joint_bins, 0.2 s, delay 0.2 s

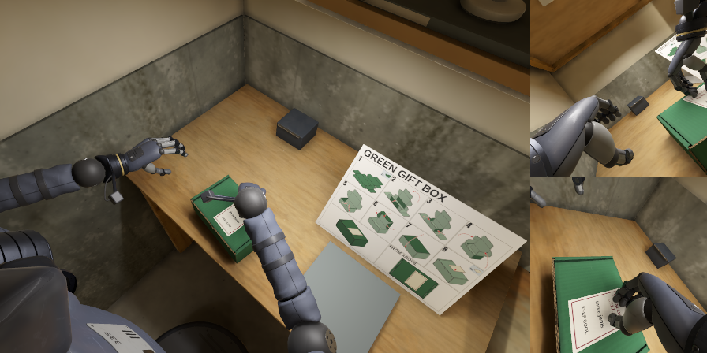R joints 47 -1 -61 87 30 -79 33, 496 145 945, -13 4 -99, 81 57 -8, 19, tips 15 29 125, 21 63 125, 4 62 124, -12 64 121, -28 67 109. L joints -53 64 30 124 19 -4 44, 453 371 1021, 60 -17 -78, -75 22 -63, 62, tips 15 -8 124, 21 -85 126, 4 -85 125, -12 -86 122, -27 -88 109. Torso joints 773. Base. Camera 210 -143 1714, 45 34 -83, 64 -77 3

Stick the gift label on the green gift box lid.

128 128 128 128 128 128 128 62 128 128 128 127 129 129 128 129 129 128 129 128 128 128 128 127 128 129 128 128 128 128 166 128 128 128 128 128 128 128 128 128 128 128 128 128 128 128 128 128 128 128
